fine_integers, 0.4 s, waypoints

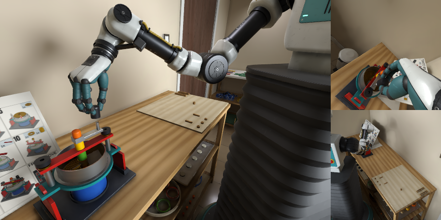R 618 -118 252, 8 5 -100, 65 75 9, 16, tips 15 30 125, 24 60 125, 6 61 126, -10 43 56, -22 42 51. Base. Camera 552 308 425, -27 -87 -41, -96 29 2
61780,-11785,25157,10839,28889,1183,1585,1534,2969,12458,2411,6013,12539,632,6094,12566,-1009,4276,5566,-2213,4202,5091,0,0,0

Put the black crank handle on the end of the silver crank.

61752,-11769,24988,10844,28858,1078,100,1685,5002,11813,2189,5224,12295,532,4794,11966,-1055,4227,5608,-2176,4208,5105,24,6,5
